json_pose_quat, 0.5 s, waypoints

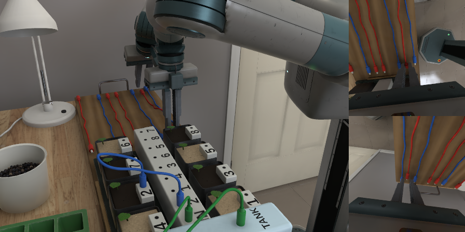R 578 -231 82, 14 -48 -86, 96 28 0, 19. L 481 70 72, -1 5 -100, -95 -32 -1, 12. Base. Camera 499 880 520, -3 -89 -46, -100 3 -1
{"right": {"position": [0.578, -0.231, 0.082], "rotation": [0.210, 0.580, 0.772, -0.155], "gripper": 0.019}, "left": {"position": [0.481, 0.070, 0.072], "rotation": [0.018, -0.812, 0.583, 0.021], "gripper": 0.012}, "base": [0.000, 0.000, 0.000]}

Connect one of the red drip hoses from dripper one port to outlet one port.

{"right": {"position": [0.581, -0.229, 0.051], "rotation": [0.206, 0.584, 0.770, -0.152]}, "left": {"gripper": 0.000}}
